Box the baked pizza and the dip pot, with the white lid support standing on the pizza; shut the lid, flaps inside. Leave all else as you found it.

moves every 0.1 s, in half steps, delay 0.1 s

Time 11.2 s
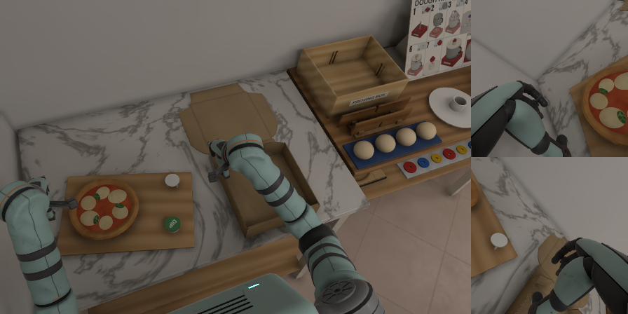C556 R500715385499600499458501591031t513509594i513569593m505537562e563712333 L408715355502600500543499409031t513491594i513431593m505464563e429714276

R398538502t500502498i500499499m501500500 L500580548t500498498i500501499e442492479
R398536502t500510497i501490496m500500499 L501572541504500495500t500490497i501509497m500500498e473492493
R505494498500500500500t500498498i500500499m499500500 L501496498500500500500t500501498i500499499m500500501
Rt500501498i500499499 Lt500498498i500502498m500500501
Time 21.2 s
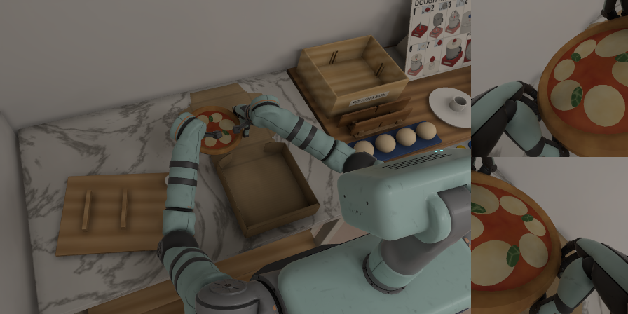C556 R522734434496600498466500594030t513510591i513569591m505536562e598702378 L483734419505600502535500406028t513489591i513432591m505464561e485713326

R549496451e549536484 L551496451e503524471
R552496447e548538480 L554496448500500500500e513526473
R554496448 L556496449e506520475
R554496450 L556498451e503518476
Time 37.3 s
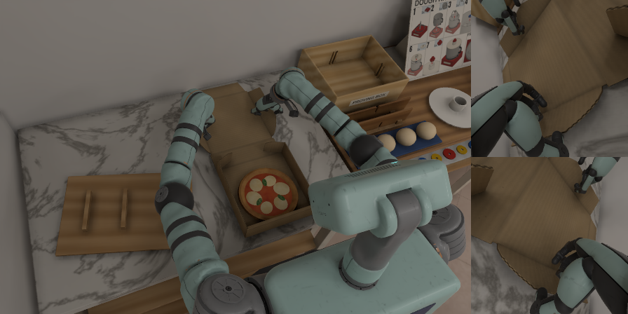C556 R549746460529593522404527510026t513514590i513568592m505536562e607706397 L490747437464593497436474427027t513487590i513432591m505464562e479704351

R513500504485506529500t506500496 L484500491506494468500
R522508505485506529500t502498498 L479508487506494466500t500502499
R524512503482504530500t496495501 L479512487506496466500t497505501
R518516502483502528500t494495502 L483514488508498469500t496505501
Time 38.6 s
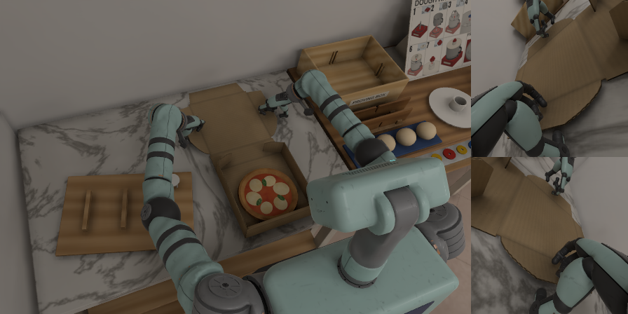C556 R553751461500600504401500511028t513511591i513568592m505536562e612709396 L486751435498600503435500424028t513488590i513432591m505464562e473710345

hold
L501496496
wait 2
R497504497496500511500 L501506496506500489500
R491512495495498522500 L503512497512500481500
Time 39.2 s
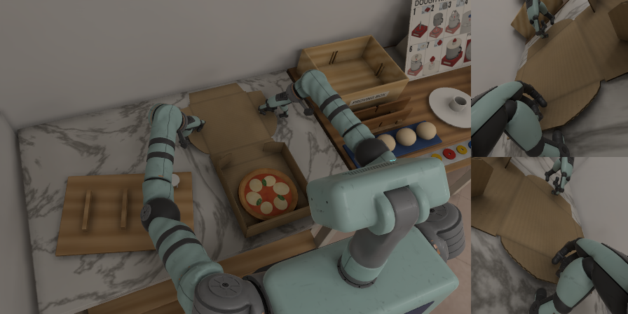C556 R553751461499600504401498511028t513511591i513568592m505536562e612709396 L486751435499600503435502424028t513488590i513432591m505464562e473711344

R486508491497498516500 L509508499509500486500
R484500491 L516500503
R484498491501500496500 L518498504496498505500
R485496489504502489500 L516496503494498513500
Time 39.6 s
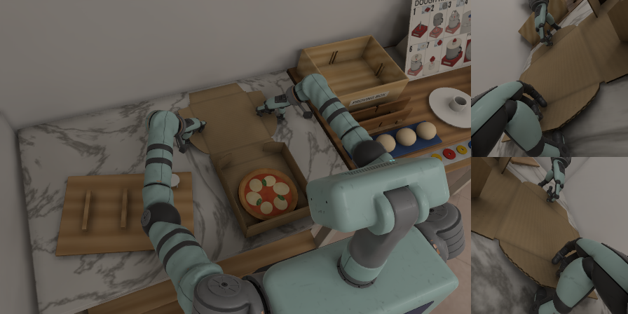C556 R550753461490599501401490510028t513511591i513568592m505536562e610711395 L488753436507599508435511424028t513488590i513432591m505464562e474713344

R488490490507502477500 L514490502491500522500
R492488491512500470500t499500500 L513488500490500530500
R492486491517498468500 L511486499491502535500
R490488491520498469500 L511488499494502534500
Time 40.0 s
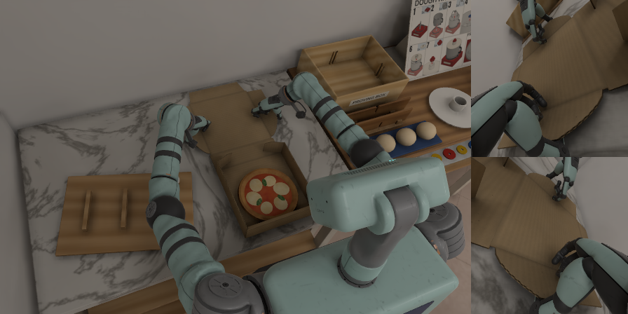C556 R547752460505600507401504510028t512511591i513567591m505536562e608709395 L490752437491600502436495424028t513489591i513432591m505464562e476710347

R490488493521496473500 L513486500495504534500t501500500
R488488490518496476500t501500499 L515486500497504530500i500500501
R485484489 L520482504
R479482487500500500500t502501499 L523482505500500500500
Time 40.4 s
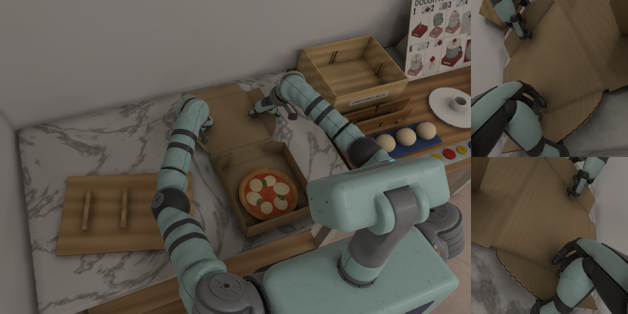C556 R546750459526594522403524510029t511510591i513567591m505536562e606708396 L492750437466594498437476426029t513490591i513433591m505464562e480706351

R475480486489502513500 L525480506503498484500t501500500i500501500
R473480487484504524500t503502498 L527480507505496470500t501496499i501504499m500500499
R473484487480504529500t503503498 L527484507505496466500t501492499i501507498m500500497
R475488486480502529500t503503498 L525488508507496464500t501497499i500499500m500500501
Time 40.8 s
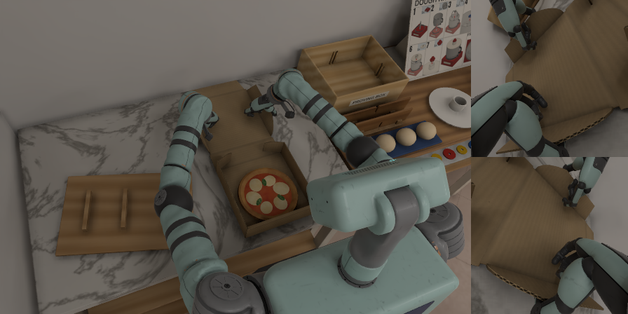C556 R541747457514598514401513510030t512510591i513568592m505536562e605707396 L497747439480598500436487425029t511491592i513435591m505464561e481706351

R477492486484506531500 L525492508509492465500t501497499
R478496489486512531500t503502499 L523496507510488468500t501497498
R478498491493518527500 L523500507514484475500t502497498
R478502491501522523500t504502498 L521504507518478483500
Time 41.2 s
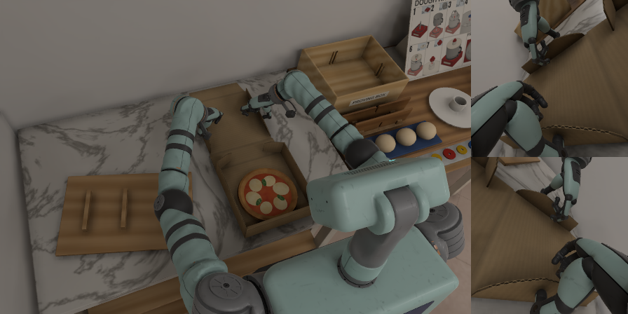C556 R536747455493600502402493516029t512511591i513568592m505536562e606711394 L502747442503600506440507420030t510491592i513433591m505464563e480711348

R480508491504522520500 L517508505516476488500t505496498
R483514493503522516500 L515512507513478492500t505497498
R489520496501520511500 L513518506508480494500t506498498
R492522498501516504500 L511522506505484497500
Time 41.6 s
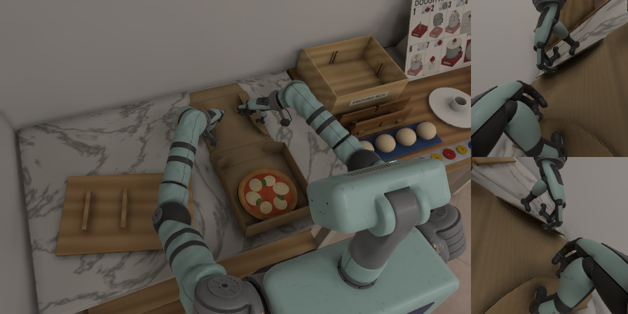C556 R532748455482598506406481530026t514513590i513568592m505536562e608717391 L504748444509598517453519414026t512487590i513433591m505464563e480716345

R494514498t501498500 L506514502503492499500t503501499
R499502497t500498500 L501502498t502502500
R506480500499496502500t500497500 L494482494500504500500t501503500
R514458502500492500500t500497500 L488458490500508500500t501504500
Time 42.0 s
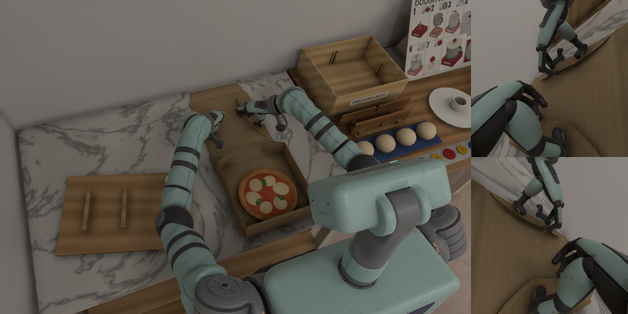C556 R531750455481598507409479535026t515513590i513568592m505536562e609719390 L506750444509598519459521411025t515486589i513433591m505464563e480718344

R520440504501490498500t499497500 L483442488497510501500t500504500
R524434503499490496500 L479434487495510503500t499503500
R525434506498492493500 L477434486492508504500t499503500
R523442505497494491500t499500500 L479442487492506504500t498501500
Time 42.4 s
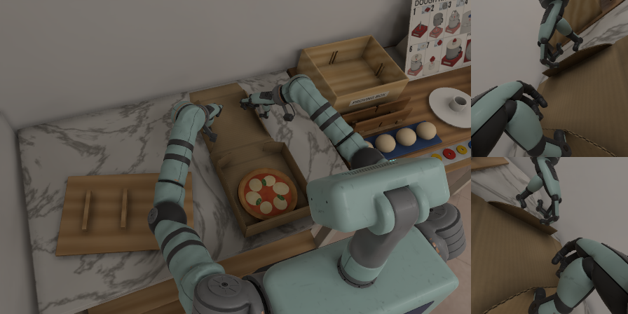C556 R535740456482598506406481530029t514511591i513568592m505536562e611715393 L502740443509598517453519414028t515489590i513433591m505464563e476714345

R514464502 L486466491495504503500
L495486496t499499500
hold
hold
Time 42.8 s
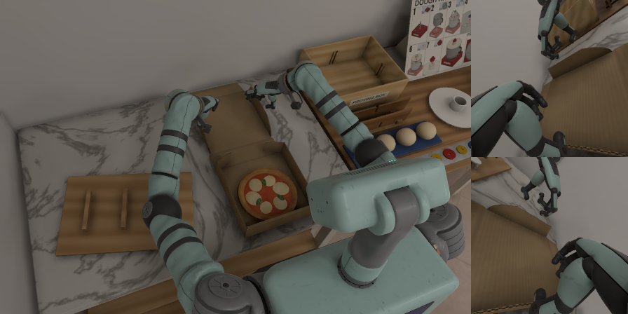C556 R538732457486599504405485527029t513511591i513568592m505536562e612710396 L499732441507599513450514415029t513490591i513433591m505464563e474709346

hold
R501496496
Li500499500
Lt500501503i500497504m500500503
Lt501507509i501490511m499498517
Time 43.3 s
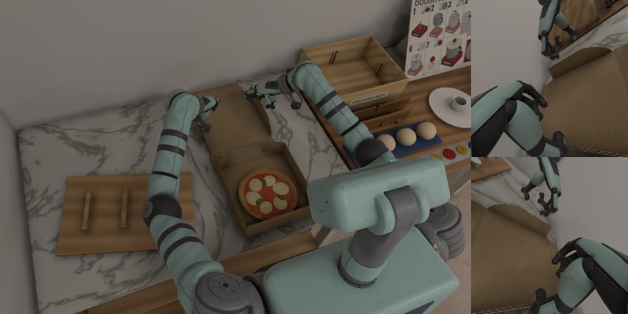C556 R538732457486599504405485527029t513511591i513568592m505536562e612710396 L499732441507599512450514415028t513489591i513432591m505464563e474709346

Lt502514512i502483512m498481535
Lt499517509i503485508m498454537
Lt500514504i504490502m499455524
Lt500508501i503496500m500465508
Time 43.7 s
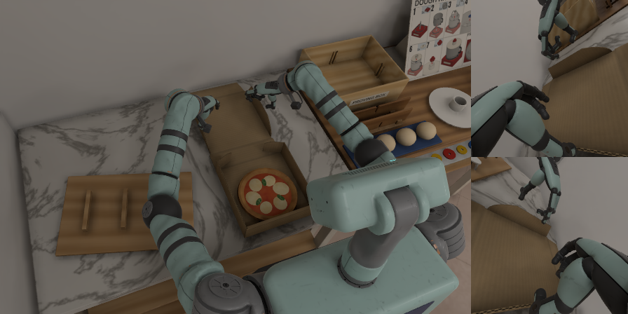C556 R538732457486599504405485527029t513511591i513568592m505536562e612710396 L499732441507599512450514415067t514505603i515414604m503436603e474709346

Lt499504500m500483500
hold
hold
Lm500499500
Rt500499503i500502504m500500503
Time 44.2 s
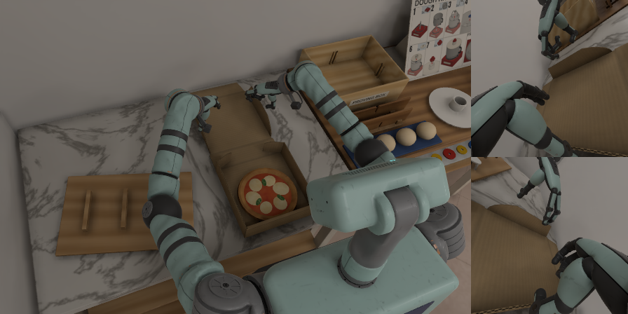C556 R538732457486599504405485527029t513511591i513568592m505536562e612710396 L499732441507599512450514415081t513510603i518411604m503410605e474709346

Rt503494509i501509510m499502517
Rt500487512i502517512m498519535
Rt498482509i503515508m499546537
Rt499486504i504511502m499545524
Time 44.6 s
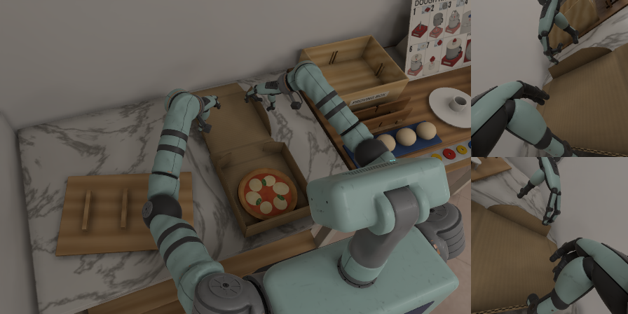C556 R538732457486599504405485527058t514498603i515585604m504553597e612710396 L499732441507599512450514415081t513510603i518411604m503410605e474709346

Rt500491501m500535508
Rt500496500i502502500m500517501
Rm500508500
hold
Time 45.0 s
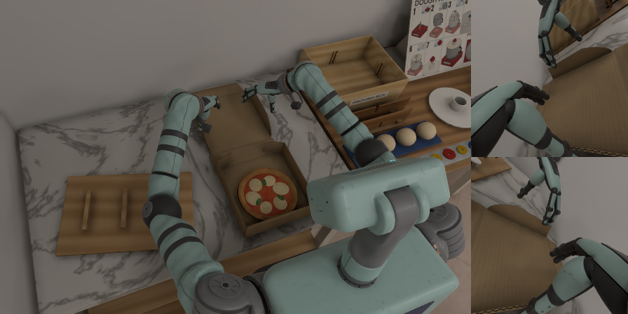C556 R538732457486599504405485527081t513490603i518590604m503589606e612710396 L499732441507599512450514415081t513510603i518411604m503410605e474709346

R504496493t500502501i500494502m500498500 L501496492500498500500t500498501i500507501m500503500
R520496471503510499500t500508501i500488501m500492499 L507496464499490502500t500492501i500512501m500508500e476516476
R535494444503520497500t500511501i500488501m500489500e569538482 L515494433501480504500t500488501i500515501m500512500
R548492421505526497500t500512501i500490500m500488500 L520492410503474505500t500488501i500513500m500512500
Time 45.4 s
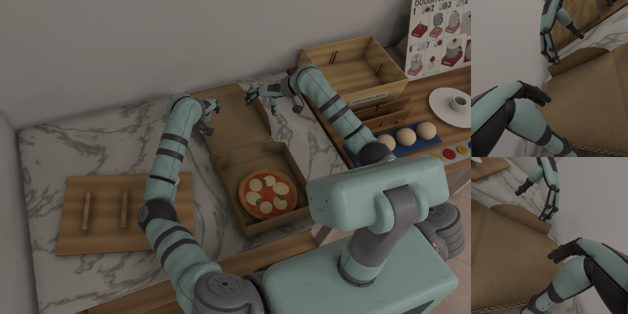C556 R541733453487599506406486532077t513493604i518580606m503584605e615712395 L500732437505599513455514412076t513507604i518420605m503416605e472711344

R557492407507532498500i500490499m500488500 L523492396505470506500i500512500m500512500
R558492403506534500500t500506499i500490500m500488500 L522494392503468505500t500495499i500510500m500512500
R554496410504532499500t500503498i500490500m500488500e563532461 L521498395503470505500t500497498i500505500m500512500e485536449
R541514431503524497500t500507499i500495500m500495500e541532463 L517514419501476504500t500493499i500503500m500505500
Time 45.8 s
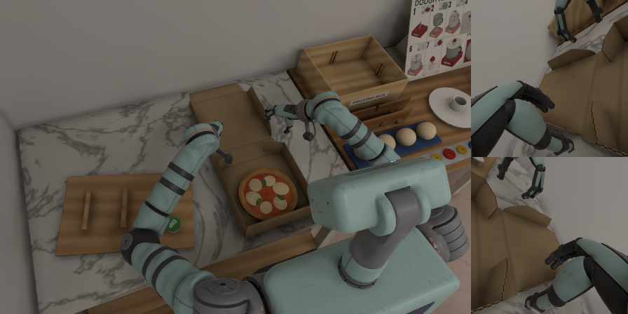C556 R553731434491598514417484553051t513505605i518568605m503569605e635721388 L504731414497599516475515404050t513495605i518435605m503431605e463720330

R527532454501516498500t500510500i500497500m500496500 L510532449499484504500t500490500m500504500
R512544476t500508500i500494499m500497499 L507544477t500496500i500504500
R501544492501498498500t500501500i500499500m500498500 L506544494499502502500t501486498i500511498m500507498
R492526493501486496500t500503500 L510526501499512502500t500497500i501500500m500501500
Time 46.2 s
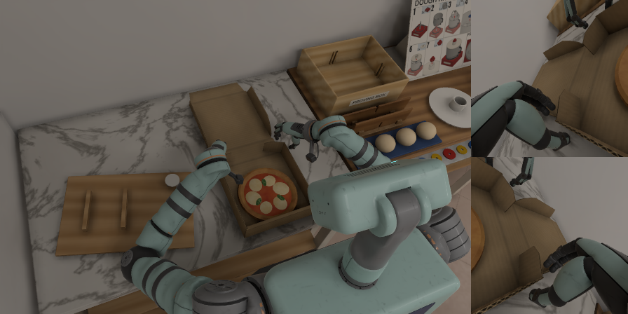C556 R558739425493598516422484560036t513513605i517561605m504563605e642728380 L506739405494598516484515402038t513488605i518438605m503436605e463727322

R487508489501476496500t501512498i500494499m500496499 L515508500499524504500t500490498i500503499m500503499
R488498490502458492500t500502500i500501500m500500501 L515498499498542506500t500503501i500494501m500497501
R493498489503442490500m500501500 L514498496495558509500
R494498487503432490500e501472523 L512498495494568511500t502504501i500495501m500498501
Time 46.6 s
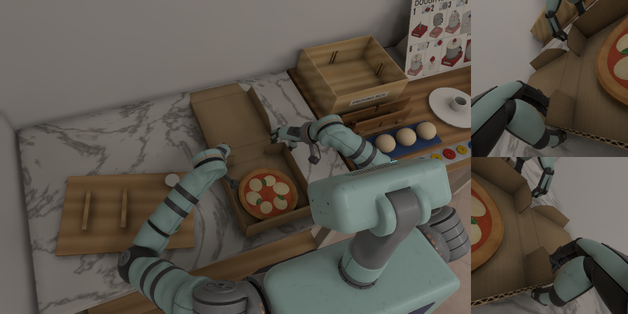C556 R556742424494598517409488539034t512515604i517561605m504562605e643727380 L509742405494598516460513409032t511483604i518439605m503438605e461726321

R495498488504430489500t501501500i500503500e490474524 L511500493496572511500i500497500
R498498487506428489500e485474527 L509498490496572511500e493474521
R500498485506428489500t501502500e479474527 L507498490494570511500t501499500e502476526
R504498487504428489500i501500500e473474527 L506498489494572511500e505476531
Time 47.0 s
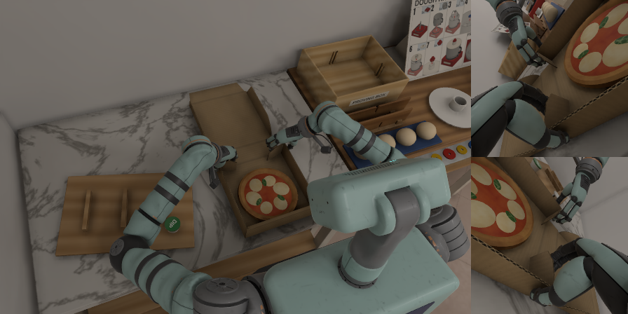C556 R555742421493598516402497479037t513514605i517565605m504563605e641719387 L511742404493598516414503448038t513486605i518435605m503437605e457717326

R504498489504428489500t501502500e466472527 L504498487496572511500i500501500
R506500489506428487500i501499500e462472528 L502500486496572511500t500499500
R507498490506430487500e461472525 L502498486494572511500
R509498490504430489500i500499500 L500498487494572513500
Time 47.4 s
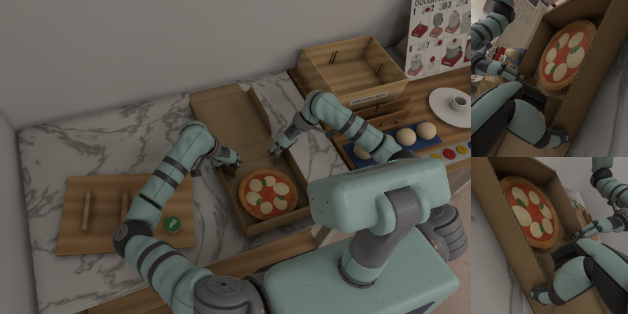C556 R556743419493598517423506436036t514515605i518564605m504563605e636715391 L512743402494598517400495494037t513486605i517436605m503437605e459713331

R509498490504430489500i500499500 L496498486496570513500t499498499i501501500
R511498493506430487500 L496498486496570511500
R510498495506438489500t499502499 L495498488497562510500
R503496497501488496500 L499496496499512504500
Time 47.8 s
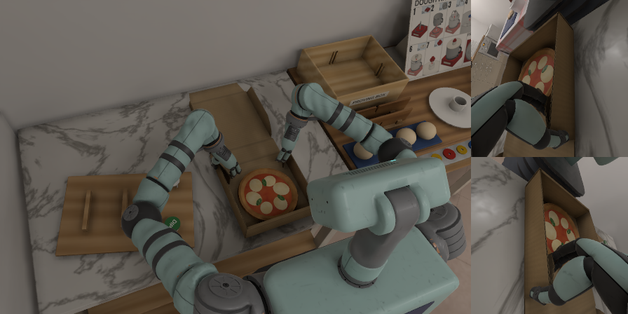C556 R559743418493598516473514405035t514516605i518563605m504563605e626707397 L511743399495598517415487551036t513485604i518437605m503437605e464705341

R494496500496540505500i499499500 L503496503502460494500i500501500
R489496501494566511500t498501500 L506496508504434489500
R489494501496574513500e534536477 L506494508504426489500t498499500
R491494503496576513500t497501500e536538474 L503494509506424487500e483534461
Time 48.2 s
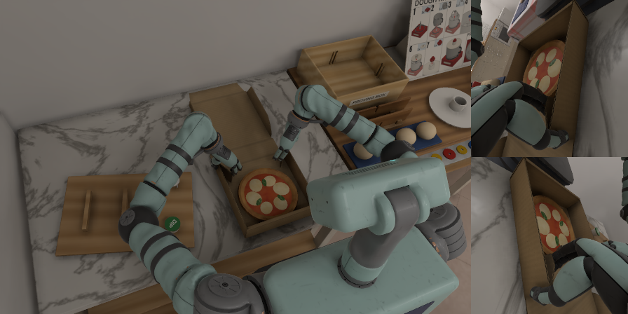C556 R557743419494598516435508424035t513515604i517563605m504563605e633712394 L512743401493599516401492511035t513485604i518437605m503437605e460709336

R494494506496576513500e536534474 L501496509506424487500t498498500i499501500e486536460
R495494509496576513500e534530473 L498496508506424487500
R497492510496574513500i501500500e531526476 L495490509506426487500
R505476510496566511500e529512482 L488476505506434489500t500498500
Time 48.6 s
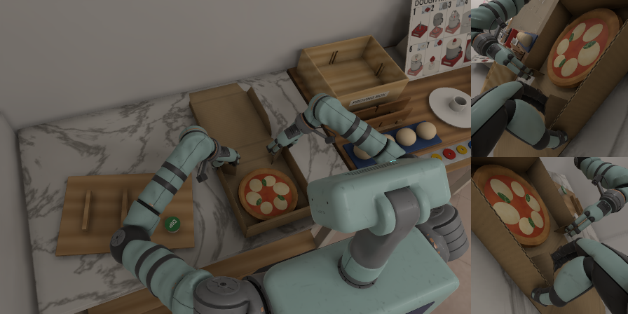C556 R555742421494598516404498472035t511516604i517563605m504563605e641718388 L511742404493598516411501455034t511484604i517438605m503437605e457715327

R511460512497556510500t501501500e526498491 L483460501503444490500i500499500
R510442507498542508500t501500500e518482504 L488442498502458492500t501500500
R506436502498526506500 L492436498502472494500t501501500
R504458501499512502500t501499500 L496458499
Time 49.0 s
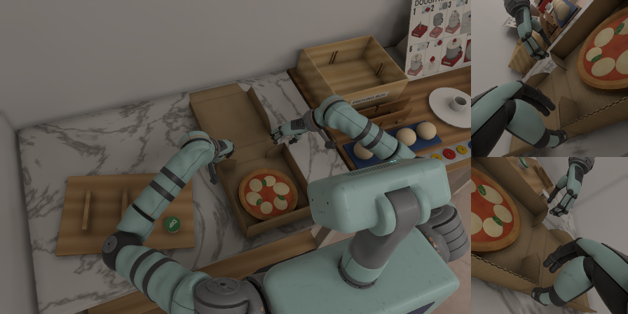C556 R557733423493598517400493503034t512516604i518563605m504563605e645716387 L509733404494598516430507429034t512483604i517437605m503437605e454713325

R500484500 L498484499500496500500
hold
R501498498500500500500
hold
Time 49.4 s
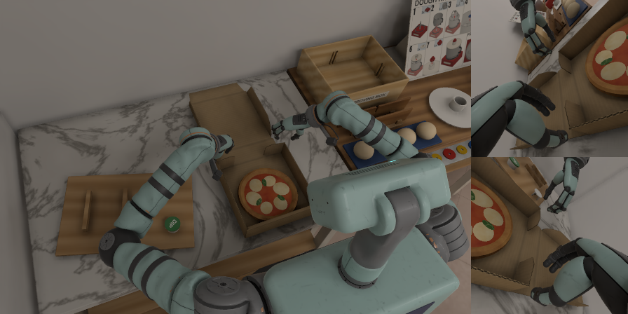C556 R557729424493598516401492507035t512515604i518563605m504563605e645713389 L508729404494599516432508427035t512484604i517437605m503437605e453711326

B499500500
B490501501
B475502504
B463502506
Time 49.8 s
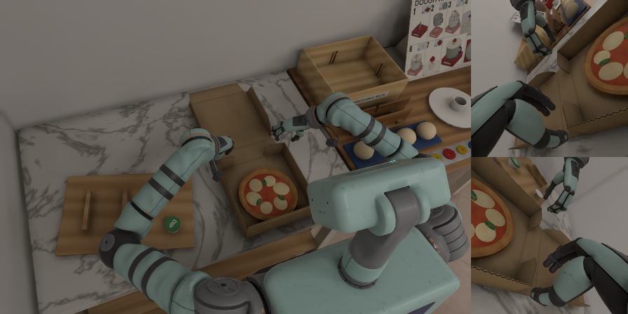C556 R557730422493599516401492507035t512515604i518563605m504563605e646714387 L508730402494599515433507427035t512484604i517437605m503437605e453711324

B459502507
B465502505
B480502503
hold
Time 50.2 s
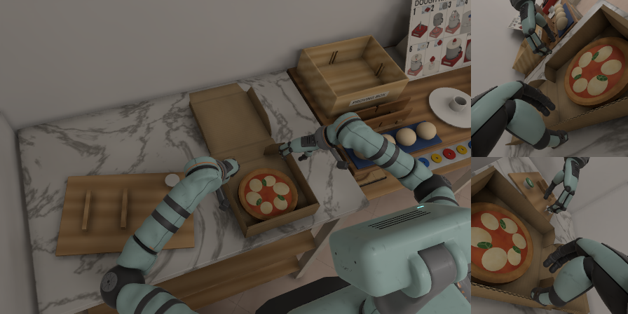C556 R561728403493598517400492505035t512515604i518563605m504563605e649713373 L512728382493598517434508426035t512484604i517437605m503437605e457711306

hold
hold
hold
hold
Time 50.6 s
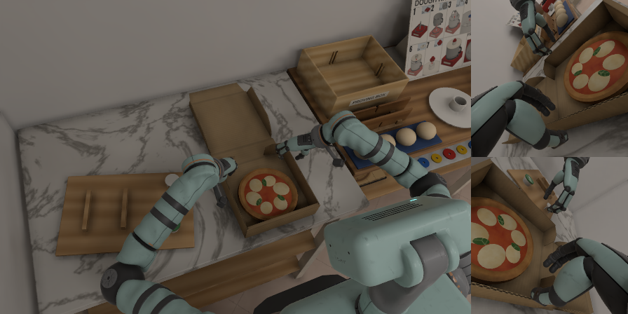C556 R559730406493599515400492505035t512515604i518563605m504563605e648714372 L511730386494599515434507425035t512484604i517437605m503437605e458711305

hold
hold
hold
L499500502
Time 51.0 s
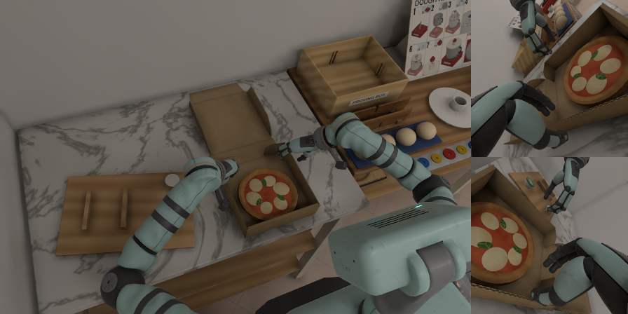C556 R560729405493598516400492505035t512515604i518563605m504563605e649714372 L511729384493599516434507425035t512484604i517437605m503437605e458711305

Lt500501500
R496496511506496500500t500505500i500495500m500495500 L491494484501490504500t500506500i500494500m500494500
R489498539515492501500 L472494465501476509500t500511500i500490500m500489500
R481500563521486501500i500495500 L455494451501464515500
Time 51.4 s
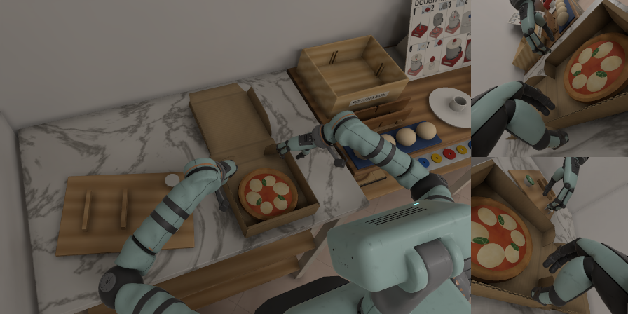C556 R559730409492598521400492501029t513518604i518559605m504560605e647714373 L508729381489598515440506420045t512489604i517432605m503432606e455710302

R475502580525482500500t500501500i500499500m500499500 L445494443502454520500
R472502588529482501500t501509498i499494498m500497499 L441494438501450522500
R472502590531482502500t500501500i500499500m500498500 L439494437501450522500e476480466
R473502590531480502500t501507499i500495499m500498500 L439498437501448522500e480484472
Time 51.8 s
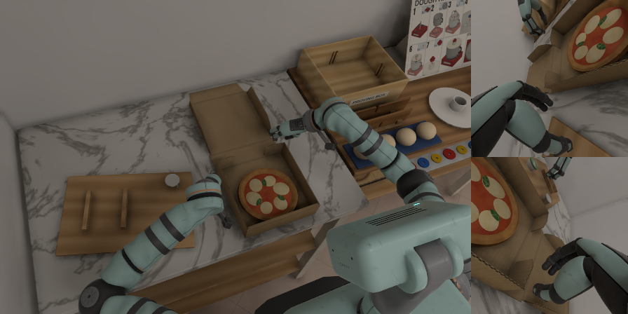C556 R553731426488593536401492488021t513523604i518555604m504557605e639714375 L497728370472595511468501405056t512495604i517427605m503426605e450706296

R474502588531480502500t501516495i500489497m500494498 L440502435501448522500e483482475
R473502590532482500500t500502500i500499500m500499500 L452514450501458517500
R473500592532482500500t499494502i500506502m500501501 L470534469500474513500
R476500583527484501500i500508502 L486534485
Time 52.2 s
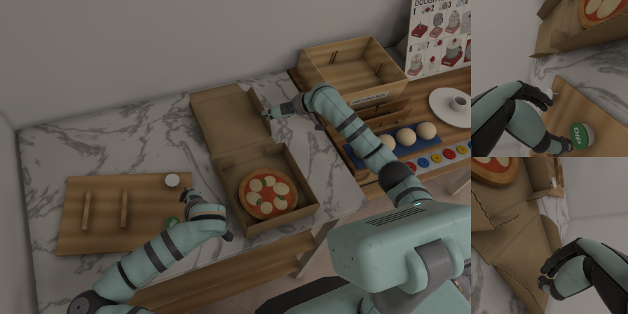C556 R547732447481583552404496471009t513531602i518550604m504554604e625710378 L485731358458591500501500400056t512495604i517427605m503426605e446703289

R481500569525486502500
R487500544518490502500m500501500
R497498516 L503496497500498500500
hold
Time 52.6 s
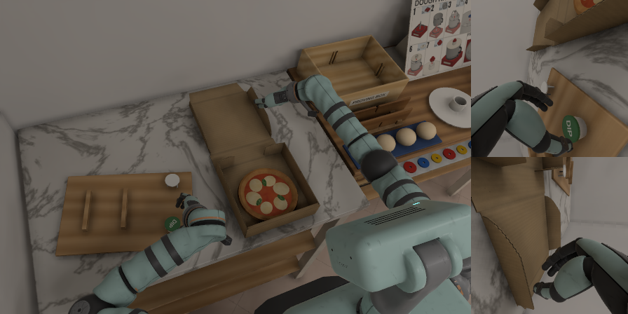C556 R543732461474574561408499462021t512523605i518556605m504556605e611701381 L483735357456590499503500400056t512495604i517427605m503426605e446705287

hold
hold
hold
hold
L502496501
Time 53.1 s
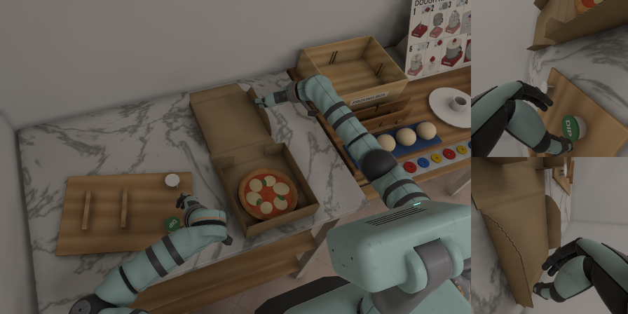C556 R543732461474574562407500462021t512523605i518556605m504557605e610701381 L484735357456590498504500400056t512495604i517427605m503426605e446705288

L502496501
hold
hold
L490518499
L480538497
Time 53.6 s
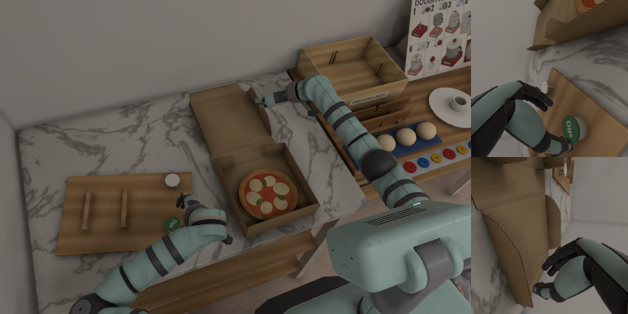C556 R543732461474574562407500462021t512523605i518556605m504557605e610701381 L483735357456590498504500400056t512495604i517427605m503426605e446706287

L478540497
L482532496
L486528497
L488526498
